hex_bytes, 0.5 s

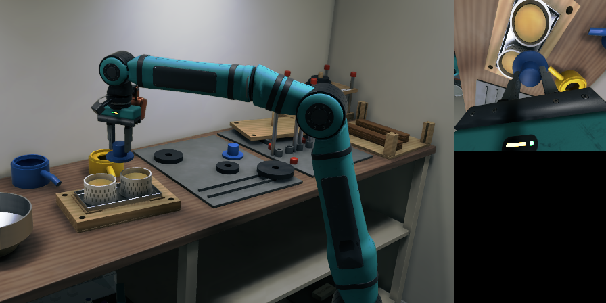R -269 578 1490, 0 100 1, -95 0 31, 38. Base. Camera 749, 2 36 93, 100 -6 0

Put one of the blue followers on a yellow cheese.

AA18B28D1800800800B20800800800
